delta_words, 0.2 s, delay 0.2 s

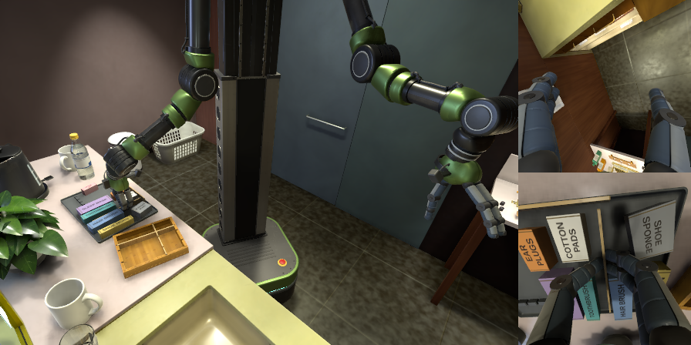R -457 687 798, 0 100 0, 77 0 -64, 0, tips 0 -8 145, 12 7 147, -12 7 147. L 470 406 468, 17 88 -45, -31 48 82, 126, tips 0 75 145, 12 -74 147, -12 -74 147. Base. Camera 711, 3 54 84, 100 -6 0

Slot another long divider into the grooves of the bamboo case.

R up 22 near 1t500523486i500479489m500479489 L right 0 tipaway 0 B500500500
